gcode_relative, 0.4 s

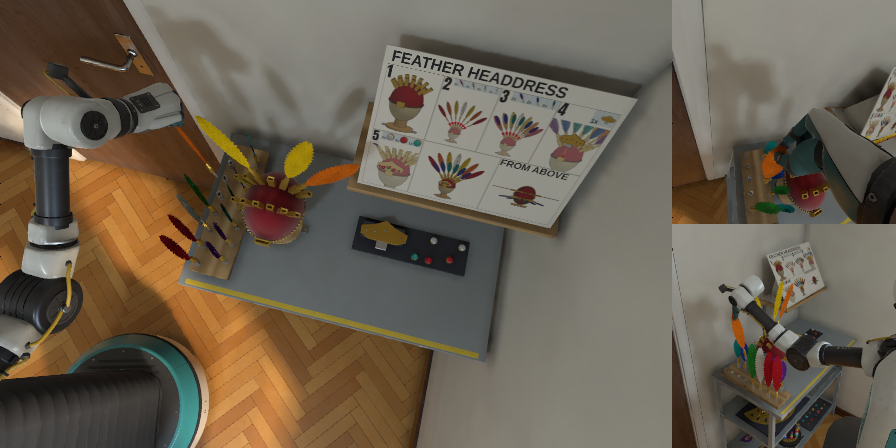R 661 -460 412, 21 7 -97, 62 -78 8, 0, tips 15 39 124, 17 52 126, 7 45 62, -10 42 56, -22 42 50. Base. Camera 207 -776 1171, 28 -2 -96, -2 -100 1

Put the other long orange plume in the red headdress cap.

G91 G1 X-12.4 Y11.5 Z42.3 A-5.3 B6.4 C13.8 S0.5
